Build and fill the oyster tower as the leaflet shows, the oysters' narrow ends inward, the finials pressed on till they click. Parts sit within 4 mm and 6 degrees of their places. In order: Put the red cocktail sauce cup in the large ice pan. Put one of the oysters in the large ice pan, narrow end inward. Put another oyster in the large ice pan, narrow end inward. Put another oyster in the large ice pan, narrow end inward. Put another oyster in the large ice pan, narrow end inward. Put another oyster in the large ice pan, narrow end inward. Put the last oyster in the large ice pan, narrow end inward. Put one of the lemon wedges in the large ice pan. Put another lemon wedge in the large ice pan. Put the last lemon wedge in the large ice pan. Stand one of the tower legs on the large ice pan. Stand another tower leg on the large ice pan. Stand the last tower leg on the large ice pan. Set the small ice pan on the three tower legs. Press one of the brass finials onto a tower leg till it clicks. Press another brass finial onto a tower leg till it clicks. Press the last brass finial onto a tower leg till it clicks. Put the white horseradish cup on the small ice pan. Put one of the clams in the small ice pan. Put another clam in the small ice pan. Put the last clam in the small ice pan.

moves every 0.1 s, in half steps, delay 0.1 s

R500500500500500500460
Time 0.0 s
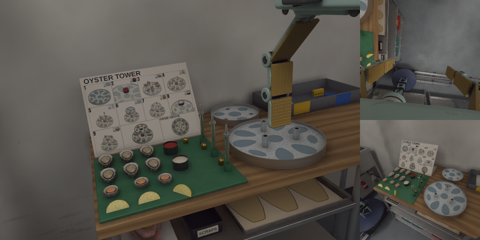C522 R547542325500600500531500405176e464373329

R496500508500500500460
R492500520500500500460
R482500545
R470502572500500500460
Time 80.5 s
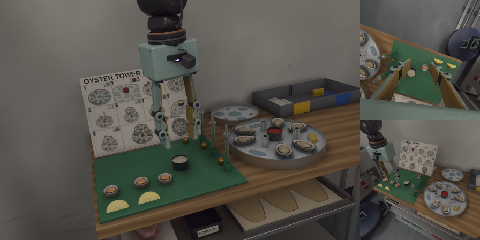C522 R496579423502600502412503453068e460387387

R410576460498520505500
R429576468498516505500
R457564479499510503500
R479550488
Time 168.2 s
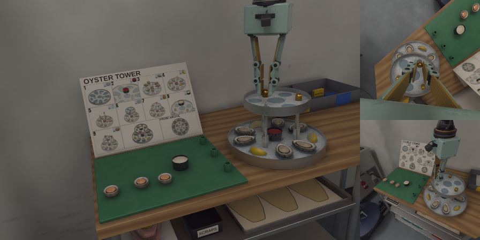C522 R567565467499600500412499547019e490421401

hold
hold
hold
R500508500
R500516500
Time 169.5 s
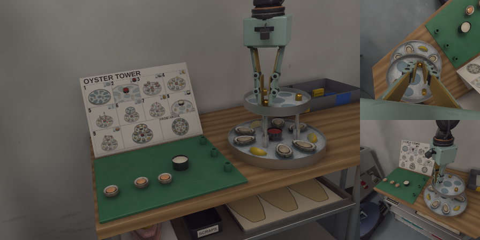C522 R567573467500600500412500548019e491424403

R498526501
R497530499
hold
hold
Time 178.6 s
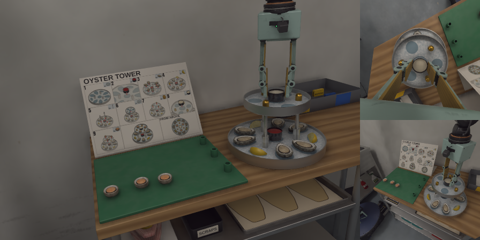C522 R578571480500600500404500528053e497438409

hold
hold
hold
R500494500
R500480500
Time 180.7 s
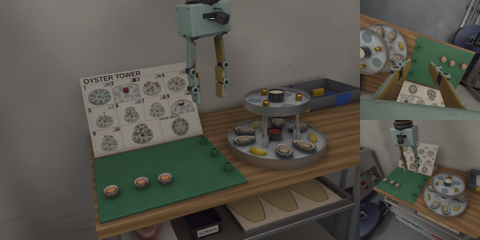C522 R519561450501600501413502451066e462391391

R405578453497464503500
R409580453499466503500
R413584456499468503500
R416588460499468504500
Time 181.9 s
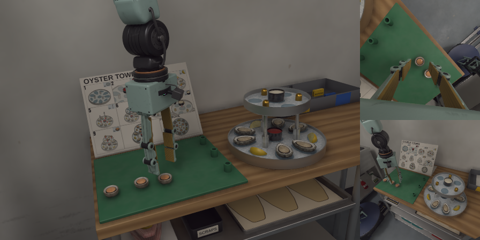C522 R484601433500600500444500417066e463403407

R500500500
hold
hold
R500510500500500500486
R502524499
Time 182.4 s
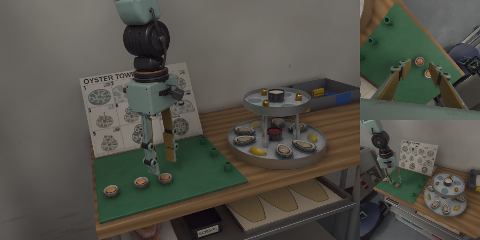C522 R484601433500600500444500417066e464404407

R503540501
R500546500
R500540500
R500528500
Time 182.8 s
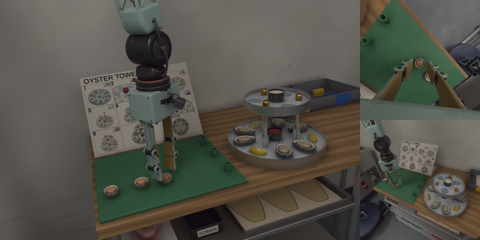C522 R484608433500600500444499417052e467409411

R500516500
hold
hold
hold
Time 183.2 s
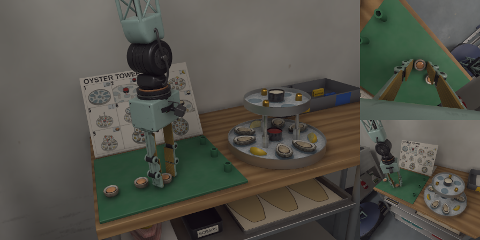C522 R485612433500600500444500417052e468412413

hold
R500500500500500500486
hold
hold
hold
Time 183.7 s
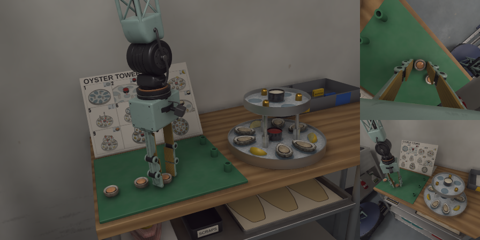C522 R485612433500600500444500417047e468412413

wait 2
R500498500500500500497
R500486500
R502468499
R508438504500496500500
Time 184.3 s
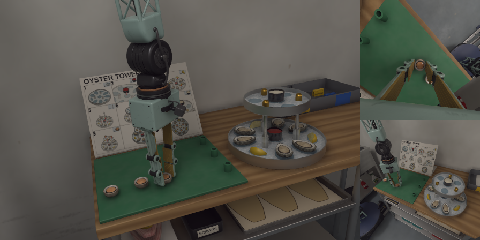C522 R485611433500600500444500417041e468412412

R519412510500492500500
R534392520500486500500
R550386529500480500500
R564388537498476501500
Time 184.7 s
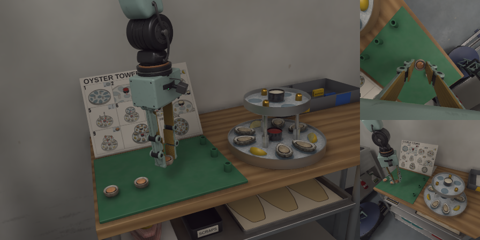C522 R488595435500600500448501414041e462399403

R571392541498472501500
R578396542498470501500
R582400546500468500500
R585406549500468500500
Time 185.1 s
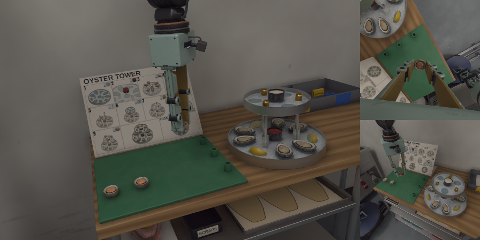C522 R504569444499600500468499405041e458389391

R587410550500466500500
R592414550501464497500
R594418552501462497500
R597422553501462497500
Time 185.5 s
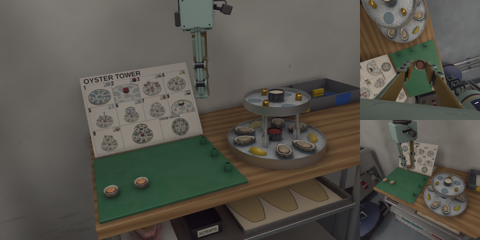C522 R519553453499600499489499401041e460389390

R600428556501462497500
R603434557501460497500
R605440558501458497500
R610452561501458497500
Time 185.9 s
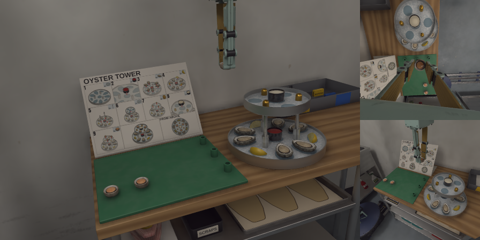C522 R542535465499600499520499402041e469397393

R613460562501458497500
R614478564503456497500
R612496565503456497500
R601522558503460497500
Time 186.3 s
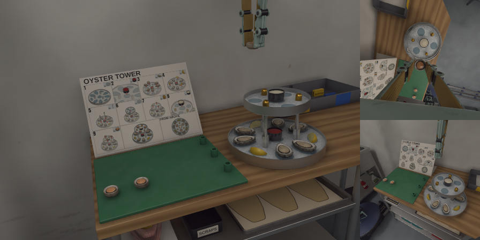C522 R561528476498600499546500411041e480410400

R593542552503464497500
R584568545503468497500
R573594540502474495500
R558618533502478495500
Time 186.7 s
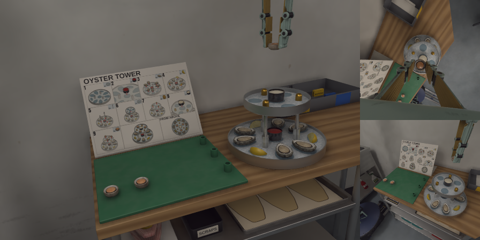C522 R580534487498600499567500426041e494435410

R540630524503484497500
R527626516503490497500
R514610510
R506584504
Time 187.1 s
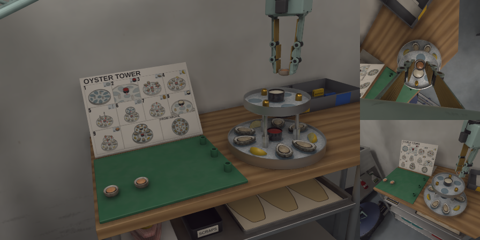C522 R589558492498600499576501435041e503457416

R503562501
R501540502
R501520502
R501508502
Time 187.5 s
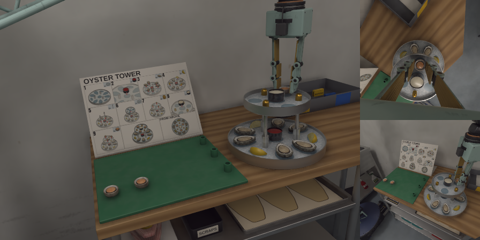C522 R589572493499600500576500435041e504462417

hold
hold
hold
R500500500500498500511
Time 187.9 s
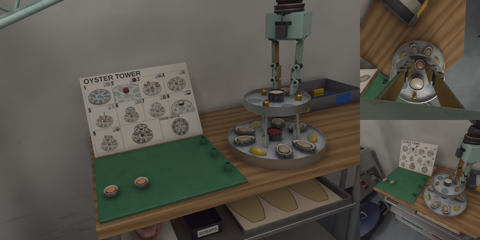C522 R590573493500600500576500435041e504461417

hold
R500500500500500500500
hold
hold
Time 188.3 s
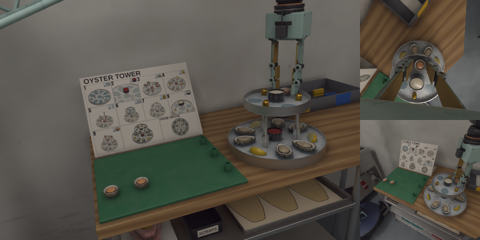C522 R590573493500600500576500435052e504461417

hold
R500494500
R500482500
R495460498
R485432493
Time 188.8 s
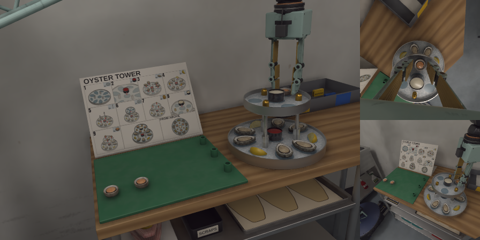C522 R590571493500600500576500435052e503459416

R467420484
R446426472
R428444464
R413464456
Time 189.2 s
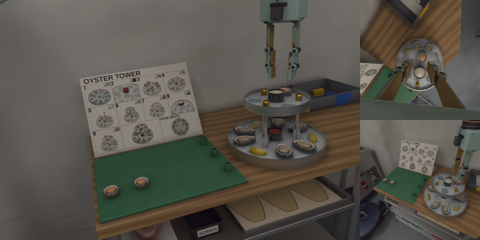C522 R583558490500600500576500435052e498444413

R400480450
R392500445
R384510441
R382522442
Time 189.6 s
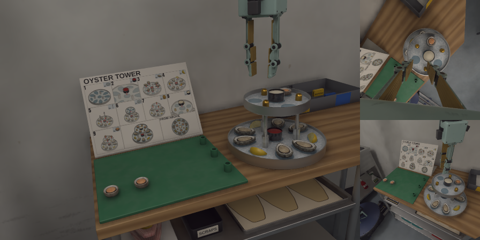C522 R564553480501600501576500435052e485419405

R384528441
R386536442
R387540444
R388544446
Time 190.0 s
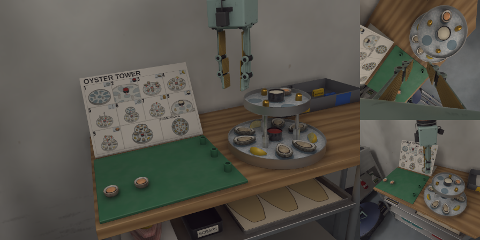C522 R540559467502600501576499435052e472403399

R389548444
R390550445
R392552447
R392554447
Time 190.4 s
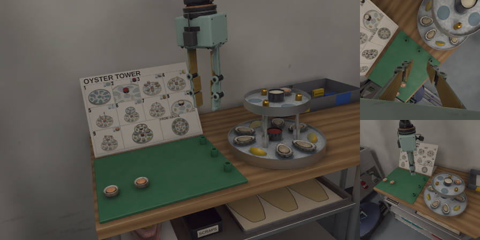C522 R514569454502600501576499435052e461394397

R392558447
R395558448
R395560448
R397562449
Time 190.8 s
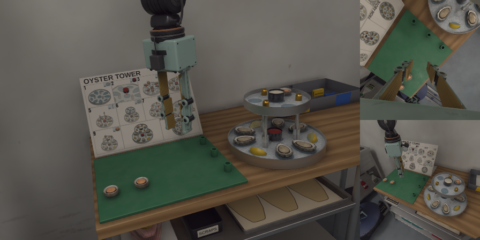C522 R492581443501600501576499435052e456393399

R400564450
R412558455
R427554462
R450544473
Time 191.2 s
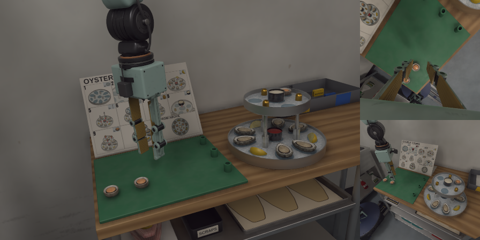C522 R475593434501600501576499435052e453395405

R471536485
R487524494
R496514499
R500506500
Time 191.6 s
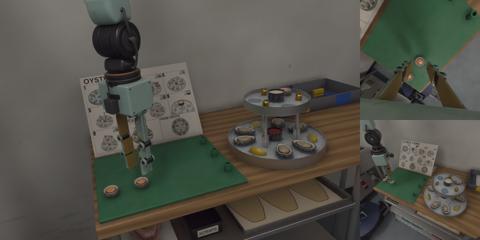C522 R467600430500600500576500435052e454400410

hold
hold
hold
R500510500
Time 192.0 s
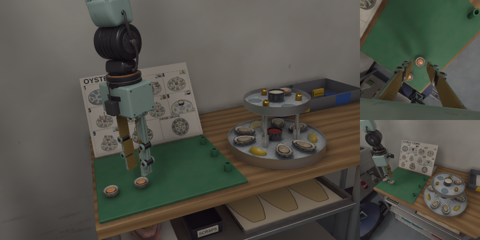C522 R467601430500600500576500435052e454401411

R502524499
R502540499
R500548500
R500540500
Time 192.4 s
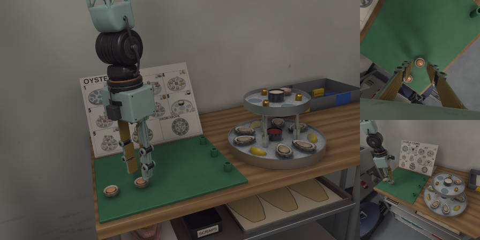C522 R467605430500600500576500435052e456405413

R500528500
R500514500
R500508500
hold
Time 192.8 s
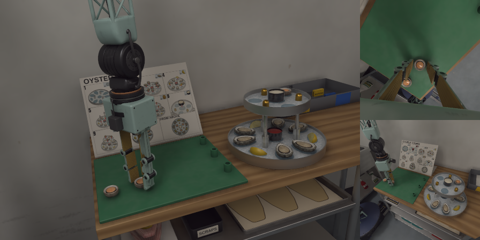C522 R468612430500600500576500435052e459411418

hold
hold
hold
R500500500500500500486
hold
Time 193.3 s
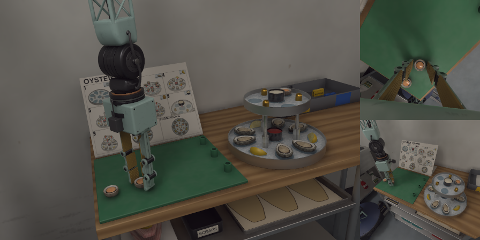C522 R468612430500600500576500435052e459410418

hold
hold
hold
hold
R500492500
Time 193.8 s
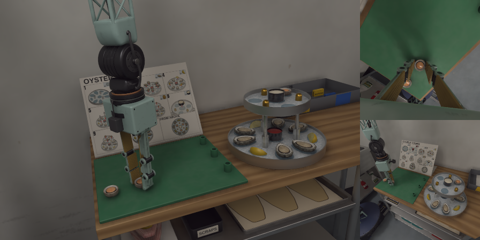C522 R468612430500600500576500435041e459411418

R500480500
R507466502500498500500
R522454507500494500500
R547442513500490500500
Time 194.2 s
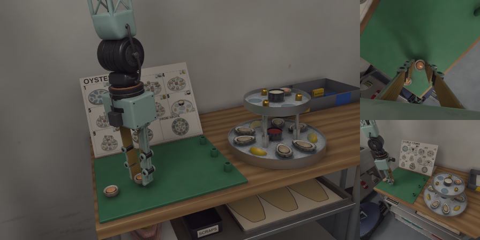C522 R468607430500600500577500436041e458407415

R573430521500484500500
R592426527500480500500
R601426528500476500500
R604428529499476498500
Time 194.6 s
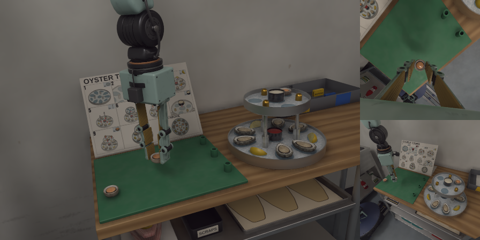C522 R484593435499600500584501446041e459398404

R606428531499476498500
R609430532499476498500
R611434531499474498500
R611436533501474497500
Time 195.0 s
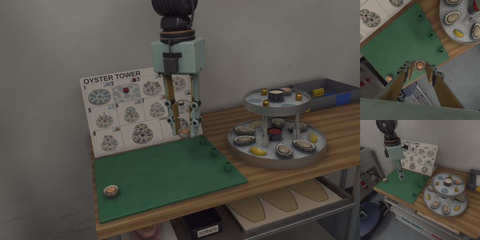C522 R505578441499600500592501461041e462394395

R611438533501474496500
R615442532501476496500
R616446534501474497500
R616450534501474497500
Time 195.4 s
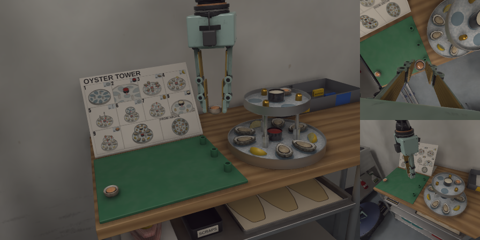C522 R528565448499600500598501479041e468395392

R618452535501472496500
R621460536501472496500
R623468535501472496500
R623482537501472497500
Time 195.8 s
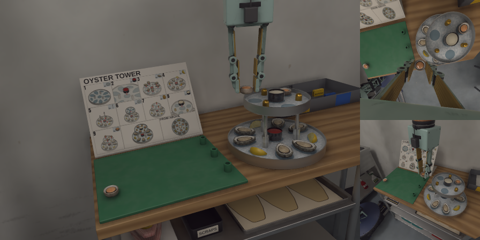C522 R552555455498600499600502499041e478402392

R625496537502472495500
R616522534502474495500
R595550528502478495500
R569570520502486495500
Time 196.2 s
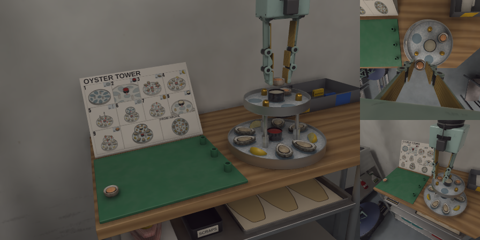C522 R576555462498600499598502518041e491418396

R541582513502492495500
R517572507502496495500
R504556505
R501536502
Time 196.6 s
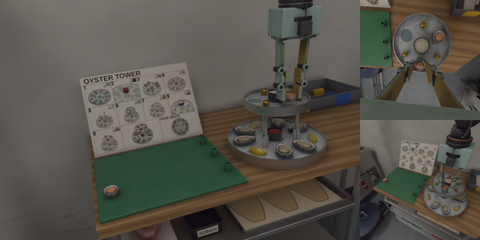C522 R583569464498600499597502524041e500432400

R498516501
R500508500
hold
hold
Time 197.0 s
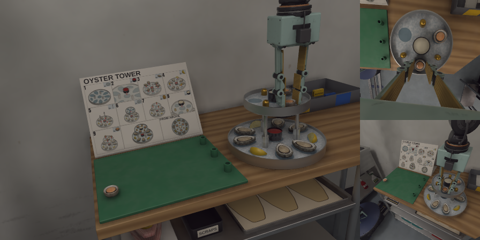C522 R583573464500600500597500524041e501434401

hold
R500500500500500500511
hold
hold
hold
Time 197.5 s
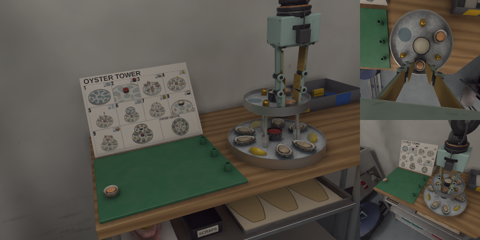C522 R583573464500600500597500524042e500434401

hold
hold
R500498500
R500486500
R498470501
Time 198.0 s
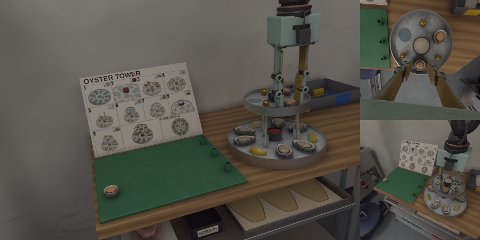C522 R583573464500600500597500524052e500434401

R491440499
R482416496
R457400487
R431404480
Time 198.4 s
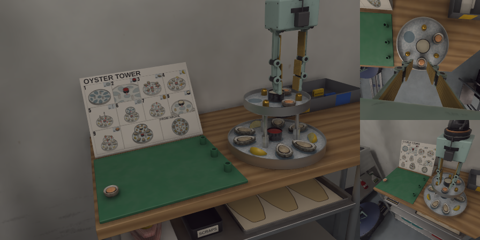C522 R581559464501600500597499524052e497427399

R403426471
R386450466
R377478463
R372494462
